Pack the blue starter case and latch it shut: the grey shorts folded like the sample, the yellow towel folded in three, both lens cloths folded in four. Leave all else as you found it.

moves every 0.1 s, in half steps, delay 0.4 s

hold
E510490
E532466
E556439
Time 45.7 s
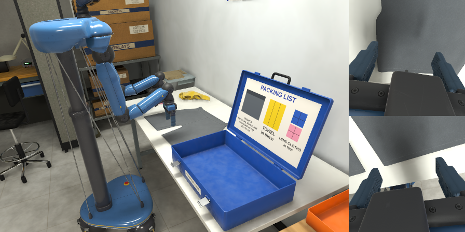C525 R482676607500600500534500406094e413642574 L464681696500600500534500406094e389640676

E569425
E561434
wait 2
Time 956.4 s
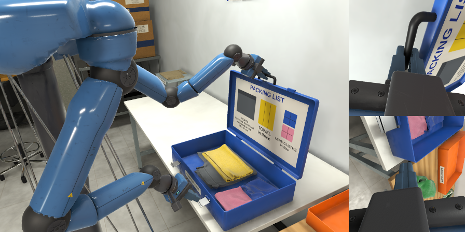C525 R509664424566570526565429526000e420600350 L599582523576556533448583478012e486593500

L449514482496498505500
L450516480
L450518480
L449520482495500502500
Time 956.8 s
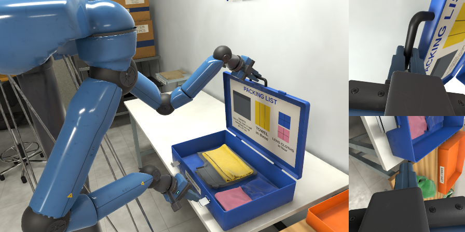C525 R509664424566570526565429526000e420600350 L587582518576557532447582479012e480600498

L451522482496500505500
L458520485
L464520488
L475516492497500503500
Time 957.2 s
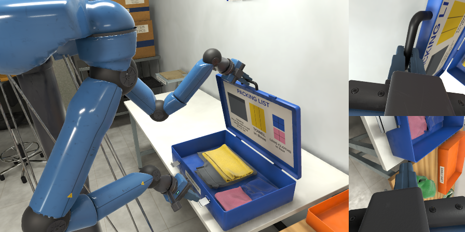C525 R509664424566570526565429526000e420600350 L576584514575558532447582478012e474605496

L486512497
L497508501
hold
hold
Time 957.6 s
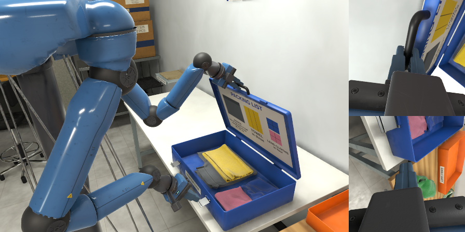C525 R509664424566570526565429526000e420600350 L566587510574559532446581477012e467610494

L499506502
L492510499
L481514494
L471516491497500503500
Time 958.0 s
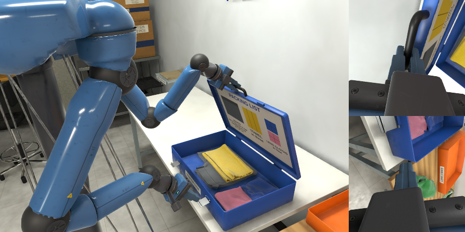C525 R509664424566570526565429526000e420600350 L564588509574560531445580477012e466611494

L464520488
L459522483497498503500
L457526483
L459526483497500503500
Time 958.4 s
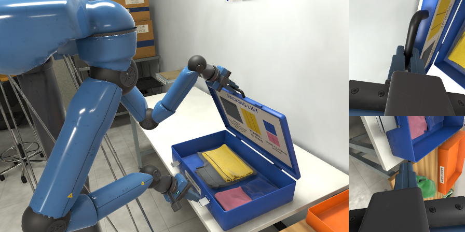C525 R509664424566570526565429526000e420600350 L560590507573560531444580477012e462613493

L459528483
L459530483497500503497
L459530483
L463530485
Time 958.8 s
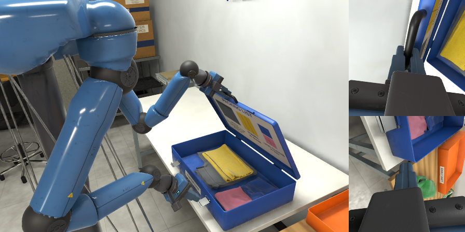C525 R509664424566570526565429526000e420600350 L551594503573562531443579476012e455616492

L463532485497500503500
L463534485
L463536485497500503500
L463536485497500503500
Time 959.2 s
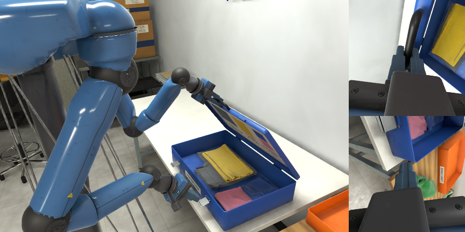C525 R509664424566570526565429526000e420600350 L542601499572563530442578476012e445620492

L465536486498500506500
L467538486498500506500
L467540486498500506497
L467540486498500506500
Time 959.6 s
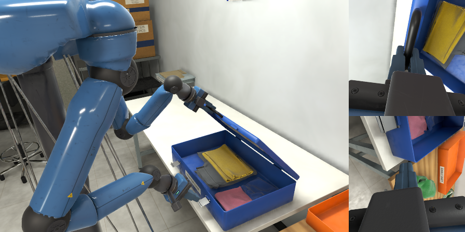C525 R509664424566570526565429526000e420600350 L533609495570565529440576475012e432623493

L468540487498500506500
L468542487498500506500
L468542487498500506500
L470544488498500506500
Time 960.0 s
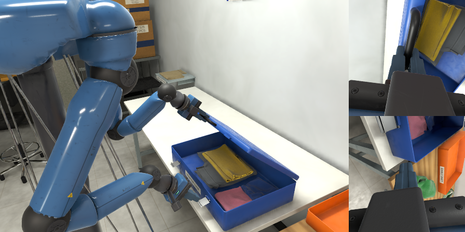C525 R509664424566570526565429526000e420600350 L526617493568568528438574473012e425623494

L472544489498500506500
L475544488498500506500
L475544488498500506500
L477546488
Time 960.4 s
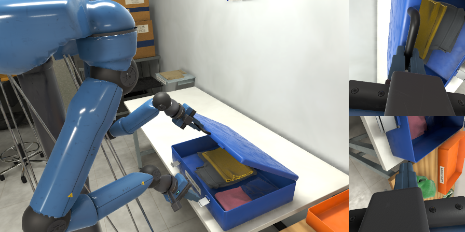C525 R509664424566570526565429526000e420600350 L518628489565571527435571472011e414623498

L479546489498500504500
L479548489498500506500
L480548490498500506500
L482548491498500506500
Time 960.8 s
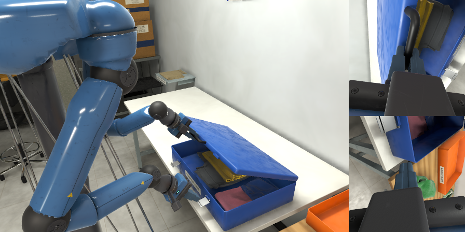C525 R509664424566570526565429526000e420600350 L513638487563573526433569471012e407623501

L482548491
L484548491498500504500
L484550491498500506500
L486550492498502506500
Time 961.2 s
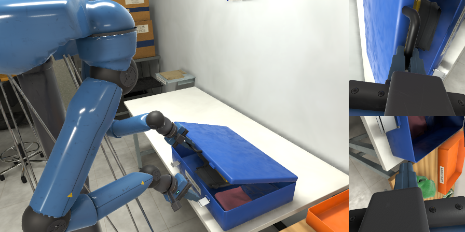C525 R509664424566570526565429526000e420600350 L509647485561575525431566470012e403622504

L488550493498502506500
L490550494
L490550494500500504500
L491548494500500506500
